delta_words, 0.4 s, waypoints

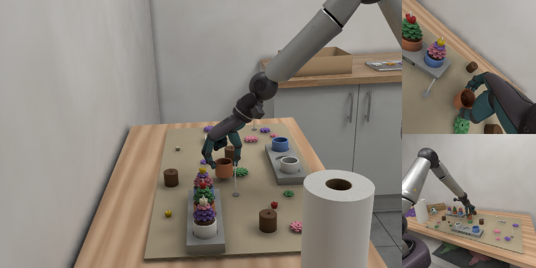R 35 512 1107, 0 100 0, -100 0 -1, 43, tips 15 16 124, 24 75 125, 6 75 125, -10 43 56, -22 41 51. Base. Camera 575, -2 36 93, 100 5 0

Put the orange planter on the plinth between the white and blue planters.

R right 129 up 17 away 52 close 15t501513498i499494499m500493498r500500500l501499501 B500500500
